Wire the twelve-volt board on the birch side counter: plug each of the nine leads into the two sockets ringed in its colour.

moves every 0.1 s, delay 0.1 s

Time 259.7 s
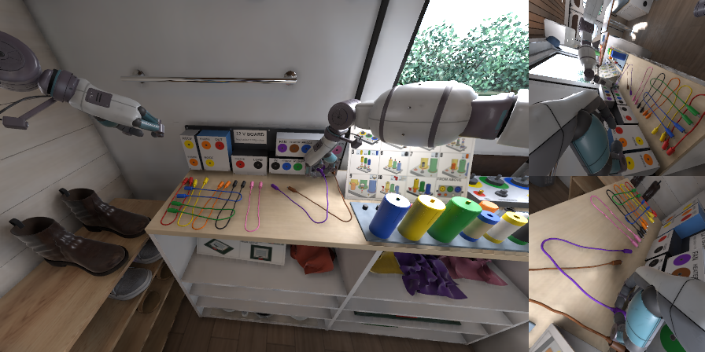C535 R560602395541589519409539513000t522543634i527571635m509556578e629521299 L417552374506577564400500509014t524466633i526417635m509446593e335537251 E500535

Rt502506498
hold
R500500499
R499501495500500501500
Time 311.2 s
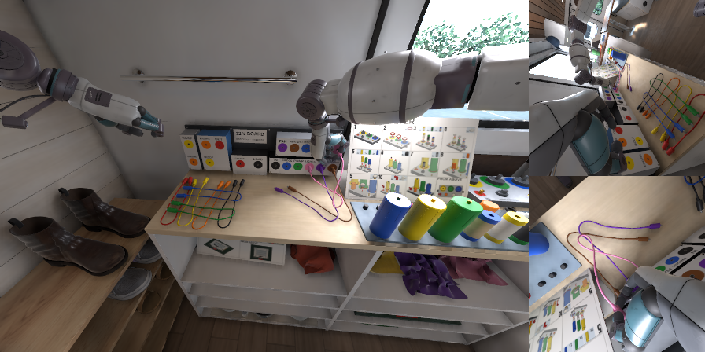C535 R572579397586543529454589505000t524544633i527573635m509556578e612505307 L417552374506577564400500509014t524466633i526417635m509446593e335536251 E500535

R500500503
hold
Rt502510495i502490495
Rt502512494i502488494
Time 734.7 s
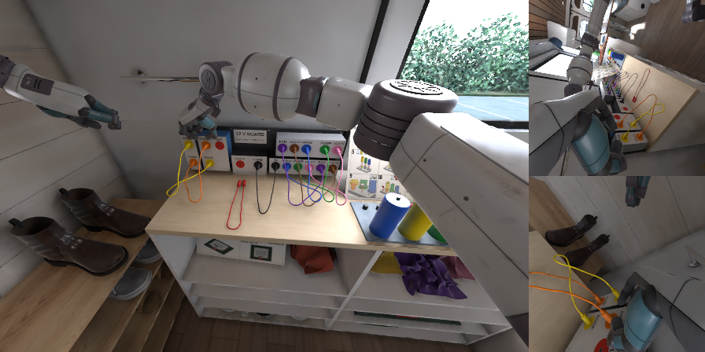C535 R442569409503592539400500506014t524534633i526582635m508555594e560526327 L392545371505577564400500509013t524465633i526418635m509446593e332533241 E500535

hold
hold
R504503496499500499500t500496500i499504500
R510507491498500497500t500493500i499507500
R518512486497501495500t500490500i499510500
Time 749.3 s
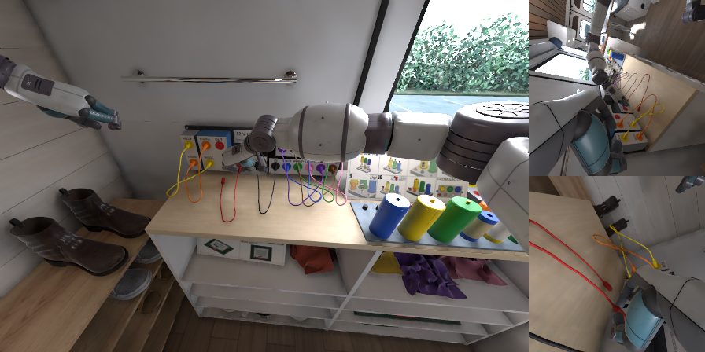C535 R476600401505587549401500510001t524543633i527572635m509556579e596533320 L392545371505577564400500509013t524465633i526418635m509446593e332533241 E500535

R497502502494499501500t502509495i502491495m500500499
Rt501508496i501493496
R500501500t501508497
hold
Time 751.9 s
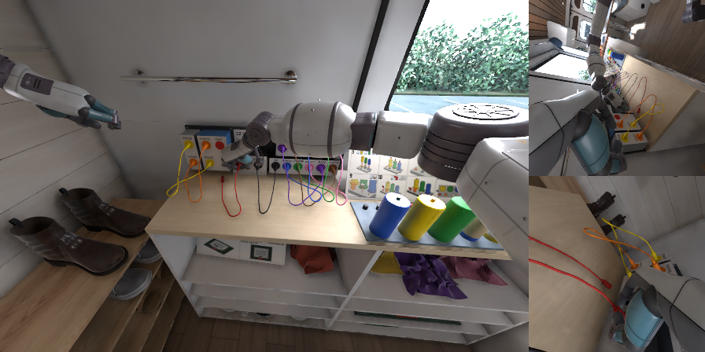C535 R475601407506589546401501513000t525543633i527572635m509556579e591534322 L392545371505577564400500509013t524465633i526418635m509446593e332533241 E500535

Rt504527484i506475482
hold
hold
hold
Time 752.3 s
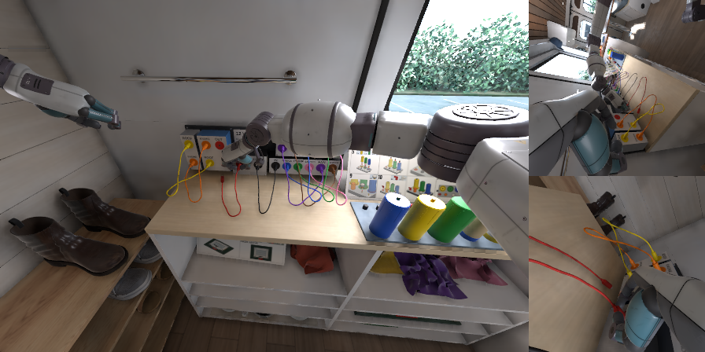C535 R475601407506589546401501513000t524543633i527572635m509556579e591534322 L392545371505577564400500509013t524465633i526418635m509446593e332533241 E500535

R501499504
R502499506e499498500
R502499507e497497501
R502498508
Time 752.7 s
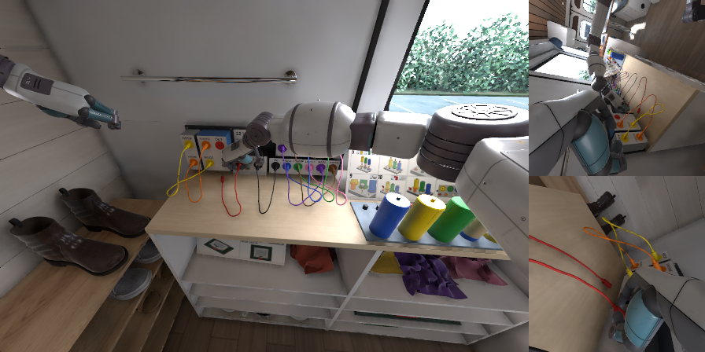C535 R475602408506589546401501512000t525544633i527572635m509556579e591534322 L392545371505577564400500509013t524465633i526418635m509446593e332533241 E500535

R503498509
R503498509
hold
hold
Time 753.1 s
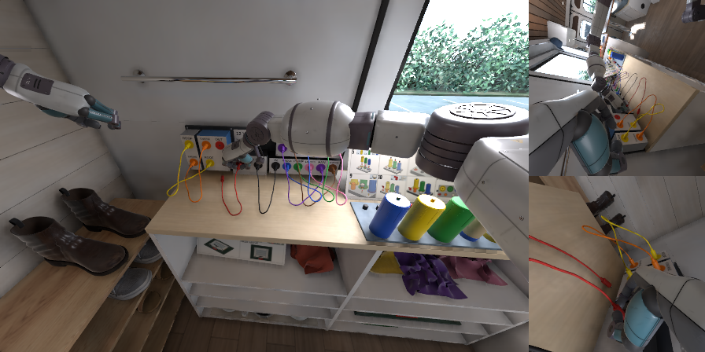C535 R475601409506589546401501512000t527544632i527572635m509556579e590534323 L392545371505577564400500509013t524465633i526418635m509446593e332533241 E500535

R502499504
R502499503
Rt501525486i506474481
hold
R502499503500501500500
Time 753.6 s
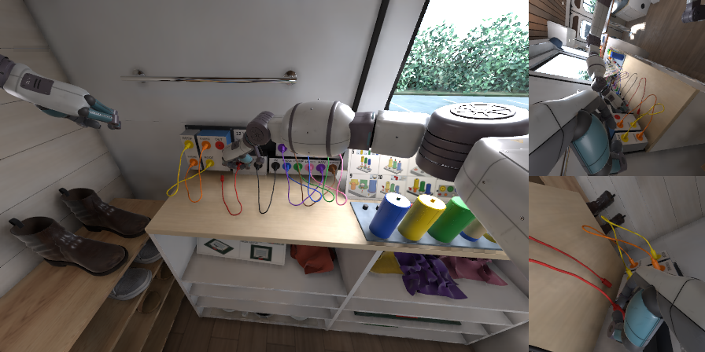C535 R475601409506589546401501512000t527544632i527572635m509556579e590534322 L392545371505577564400500509013t524465633i526418635m509446593e332533241 E500535

hold
hold
R502499502t500520490i504479486
R501498501t500507497i501492496
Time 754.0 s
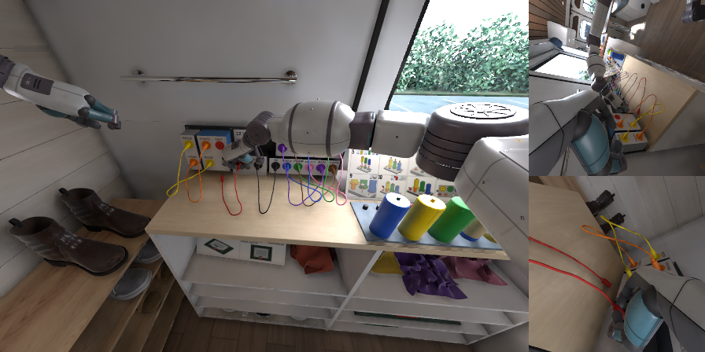C535 R475601409507589546401501513000t527544632i527572635m509556579e591534322 L392545371505577564400500509013t524465633i526418635m509446593e332533241 E500535

R501492499t500499500i499500500
R500484496
R500478493t501499500i501500500
R499476491t500499500i500502500m500500501e505486497
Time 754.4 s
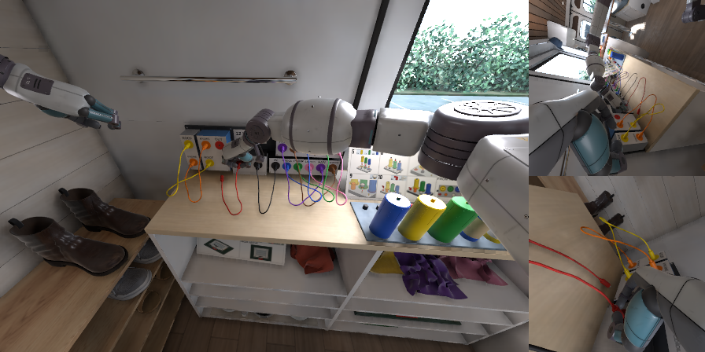C535 R475597408507589546401501513001t527543633i527572635m509556579e592531322 L392545371505577564400500509013t524465633i526418635m509446593e332533241 E500535

R499480493t499494500i500506500m500499506e502486498
R499487495t498491501i498509500m500498509
R500494498t498493501m500498509
Ri499504500m500500507
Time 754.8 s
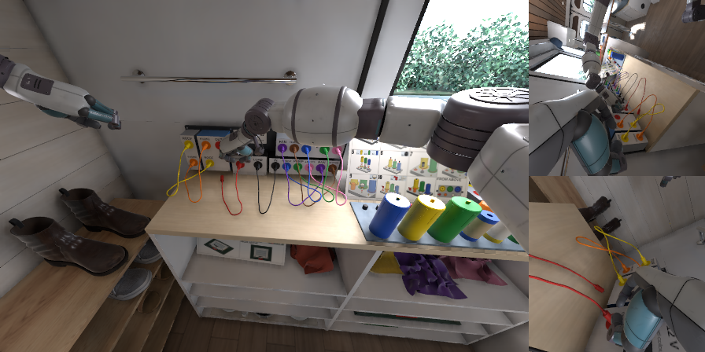C535 R475591405507589546401501513008t526538633i527578635m509554584e592528321 L392545371505577564400500509013t524465633i526418635m509446593e332533241 E500535

Rt499499500m500501505
hold
hold
R493501499500499500500m500500501
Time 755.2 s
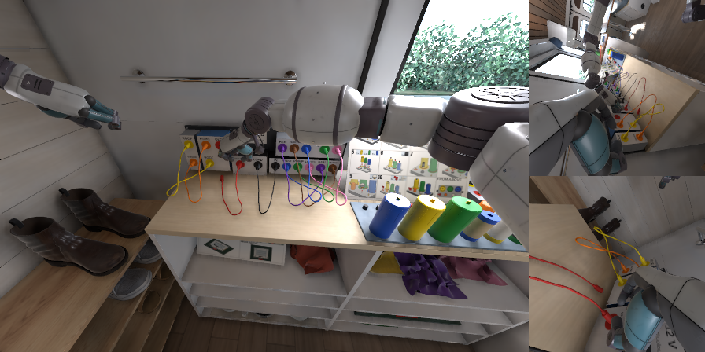C535 R475590405507589546401501513013t524535633i526582635m509554592e593528321 L392545371505577564400500509013t524465633i526418635m509446593e332533241 E500535

R486502499500498500500
R476506497501496500500
R470510496501495500500e479507507
R466518495501493500500e475511508
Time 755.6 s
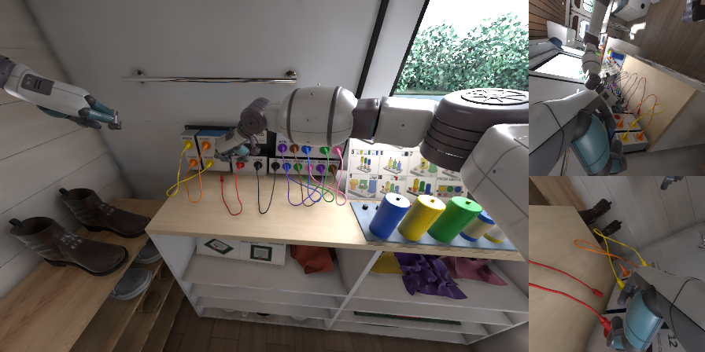C535 R468592405505588546400501509014t524534633i526582635m509554593e587530323 L392545371505577564400500509013t524465633i526418635m509446593e332533241 E500535

R470524496501493500500e477514507
R480527497501494500500
R491524499501495500500
R498518500
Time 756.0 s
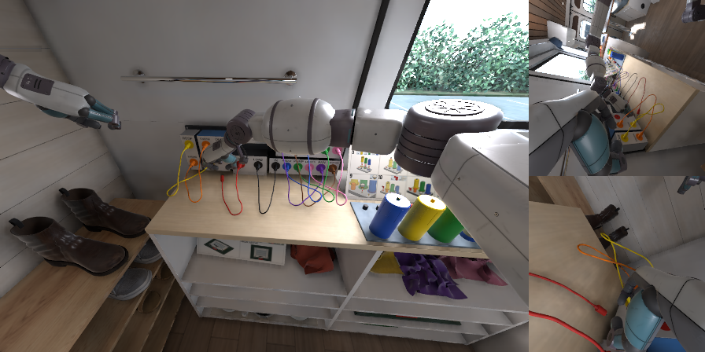C535 R457601403501588548400501501014t524534633i526582635m509554593e580536325 L392545371505577564400500509013t524465633i526418635m509446593e332533241 E500535

R500511499501498501500
R500505499
hold
hold
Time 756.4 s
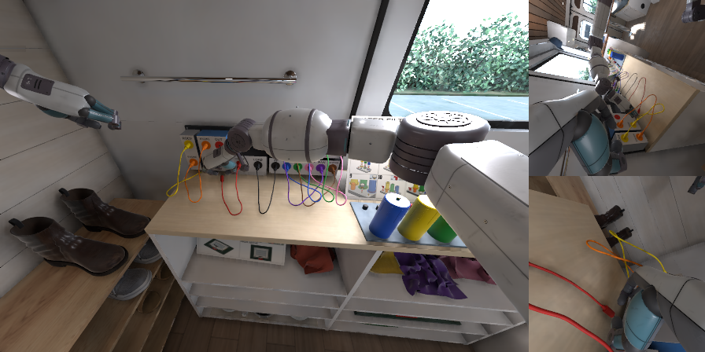C535 R457605403499587548400500498014t524534633i526582635m509554593e580539325 L392545371505577564400500509013t524465633i526418635m509446593e332533241 E500535

hold
R500502500497500500500
R500504501494500500500
R499507501489500500500
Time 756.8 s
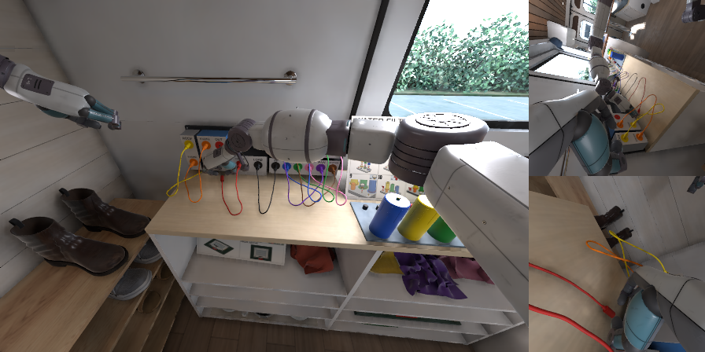C535 R457606403499589546400500498014t524534633i526582635m509554593e580539326 L392545371505577564400500509013t524465633i526418635m509446593e332533241 E500535

R498509501485500499500
R497511500484500499500e481512503
R498511501486501500500
R499511501490501500500
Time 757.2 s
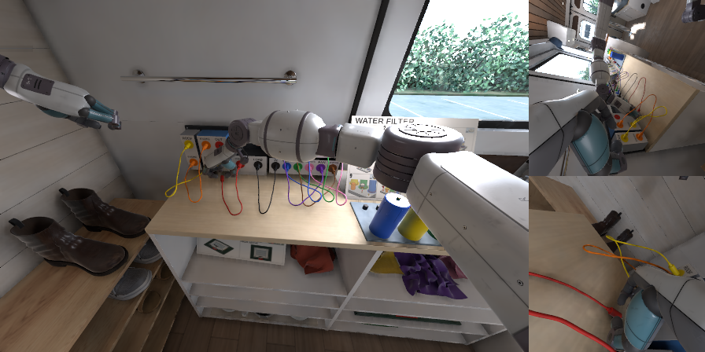C535 R456610402500597526400500498014t524534633i526582635m509554593e573545327 L392545371505577564400500509013t524465633i526418635m509446593e332533241 E500535

R500511500492500500500
R500510500495500500500
R500510500497500500500
R501507500498500499500
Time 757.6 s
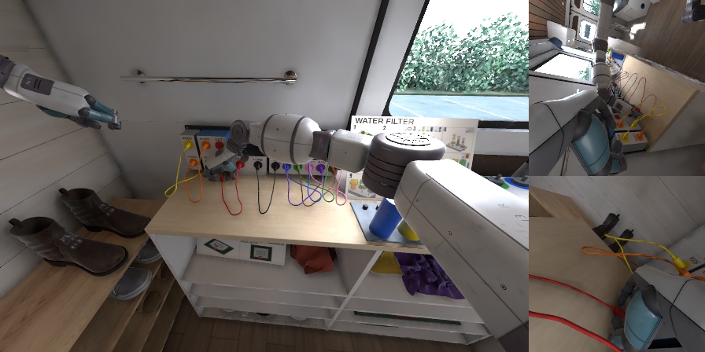C535 R456613402499598518400499498014t524534633i526582634m509554593e570549327 L392545371505577564400500509013t524465633i526418635m509446593e332533241 E500535

Rt500502500i500500501
Rt500505500i500497501
hold
R501506500
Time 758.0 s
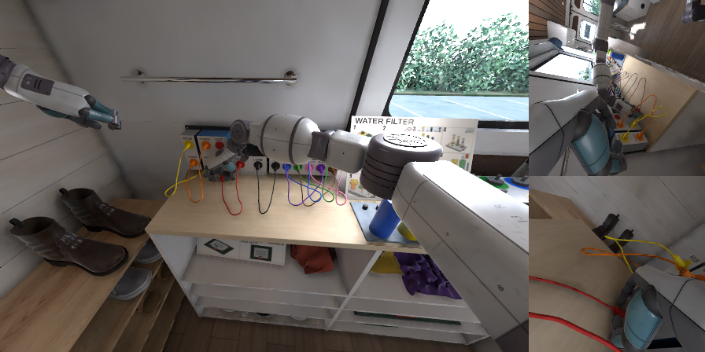C535 R456614402499599517400499498010t524537633i526580634m509554593e569549327 L392545371505577564400500509013t524465633i526418635m509446593e332533241 E500535

Ri500497502
Ri500497502
Rt500501500
Rt500503500i500497501
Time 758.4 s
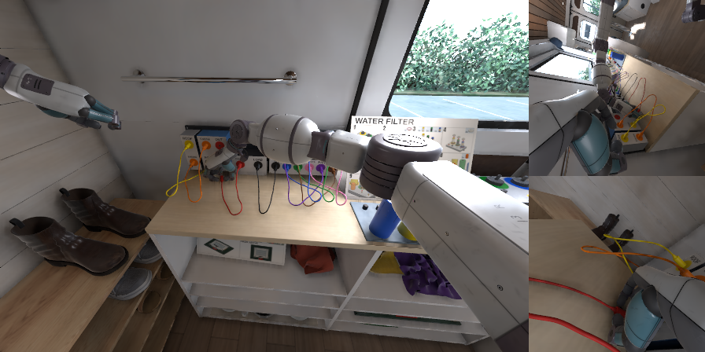C535 R456613402499599517400499498006t524539633i526577634m509554593e569549327 L392545371505577564400500509013t524465633i526418635m509446593e332533241 E500535

Ri500497501
Rt500504500
Ri500497502
Rt501499500i500501501
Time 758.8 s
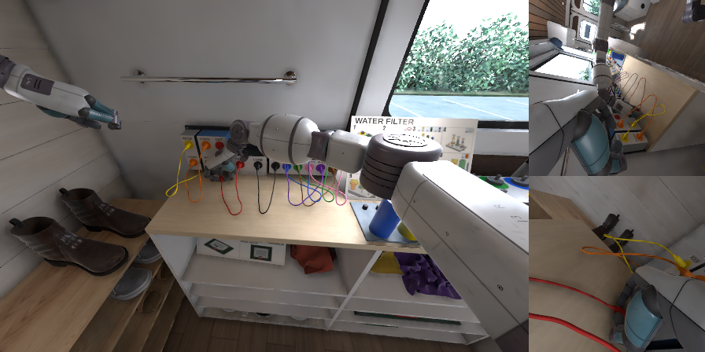C535 R456613402499599517400499498002t524542633i527575634m509554593e569549327 L392545371505577564400500509013t524465633i526418635m509446593e332533241 E500535

Rt501500499i500499500m500500498
Rt501503498i500498499m500499496
Ri500497499
Rt500504499i500496500m500500496
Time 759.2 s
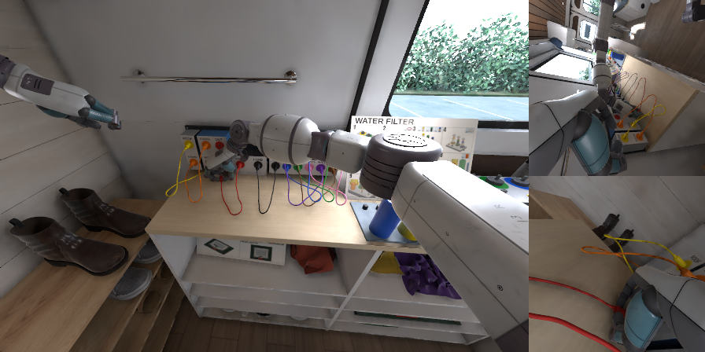C535 R456614402499599517400499498001t524543632i527574633m509554589e569549327 L392545371505577564400500509013t524465633i526418635m509446593e332533241 E500535

Rm500500496
Rm500500496
Rm500500496
R502506501502500499500m500500496
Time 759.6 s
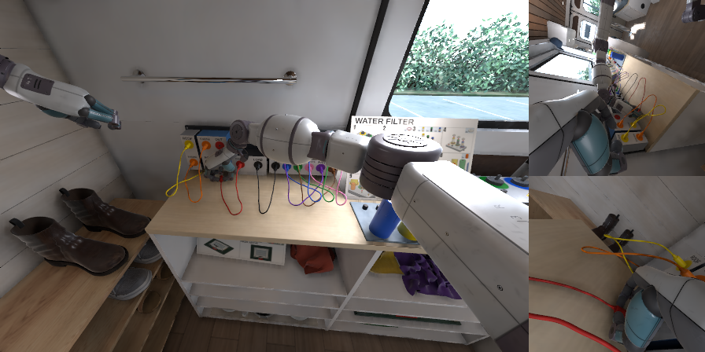C535 R456614402499599517400499498000t524543632i527574633m509554585e569549327 L392545371505577564400500509013t524465633i526418635m509446593e332533241 E500535

R502506501508500499500m500500496
R503505501514500500500m500500496e518489498
R503505501518500500500
R503505501519500500500m500501498
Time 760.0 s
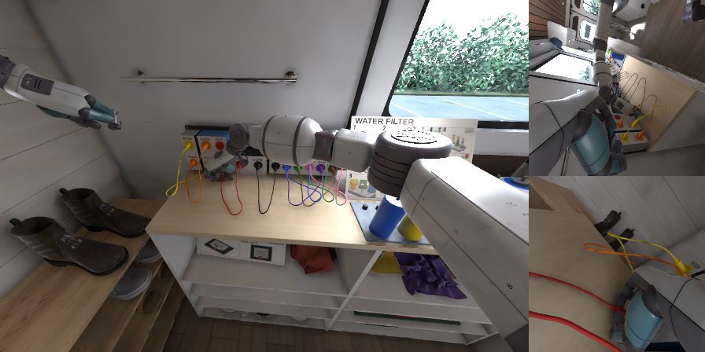C535 R456613403499595532400499499000t524543632i527574633m509554580e574545327 L392545371505577564400500509013t524465633i526418635m509446593e332533241 E500535

R502505500519500500500
R502505500519500500500
R502505500519500500500
R501506500519499500500
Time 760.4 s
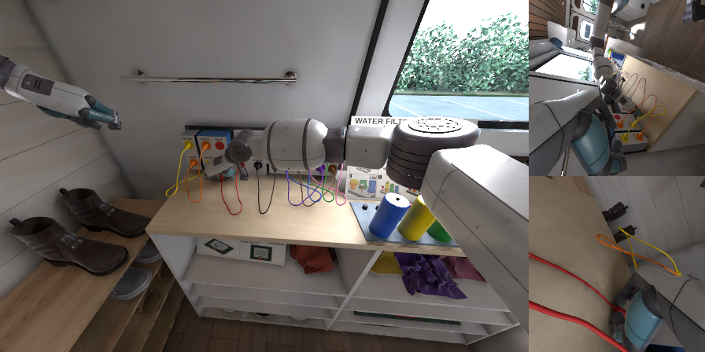C535 R456613403499585553400500499001t524543632i527573633m509555579e579541326 L392545371505577564400500509013t524465633i526418635m509446593e332533241 E500535

R501506500518499500500e510512498
R500505500517500500500e511522497
R500505500512500500500e509519497
Re503511499
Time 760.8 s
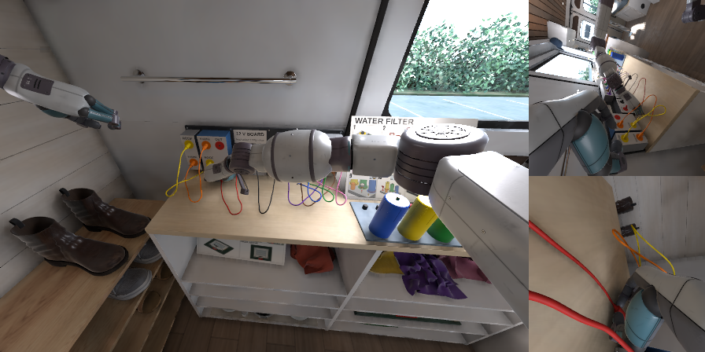C535 R456612404499570571400500499001t524542633i527573633m509555579e583544325 L392545371505577564400500509013t524465633i526418635m509446593e332533241 E500535

hold
hold
hold
hold
R500499501t501509496i501493498m500501501
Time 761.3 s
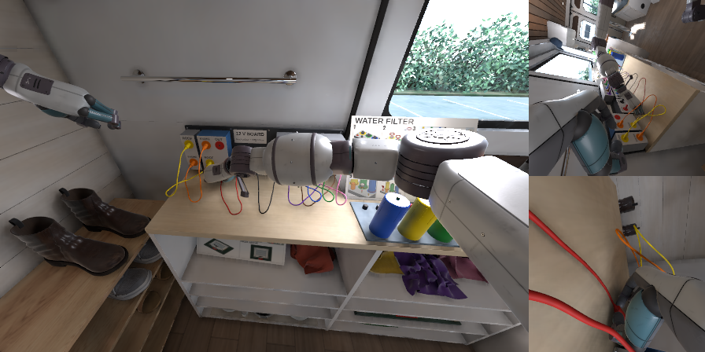C535 R456612404499569573400500498001t524542633i527573633m509555579e584546324 L392545371505577564400500509013t524465633i526418635m509446593e332533241 E500535

R500493501t502515493i502488495
R500484499498500501500t503517492i503486493
R500476494496501504500t502514494i502488494m500500499
R500469487492501508500t502509496i502491496m500501498
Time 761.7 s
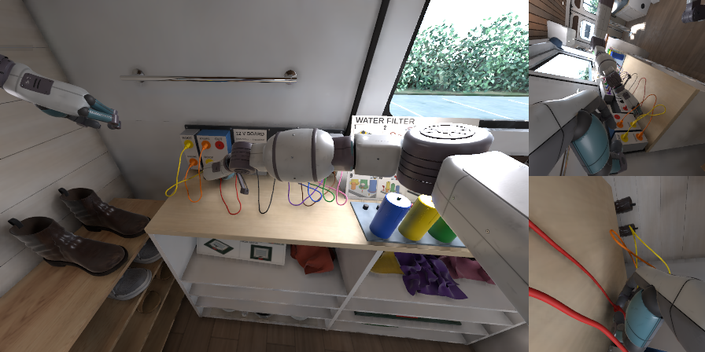C535 R456606402498570571400498499000t524544632i528573634m509556580e586542324 L392545371505577564400500509013t524465633i526418635m509446593e332533241 E500535

R500467483489501510500t502507497i501493497
R500465486487502512500t502508497i502492497m500500499
R500466492487502513500t502510496i501490496e514484495
R500467502487502514500t502512494i502488494m500499501e510485496
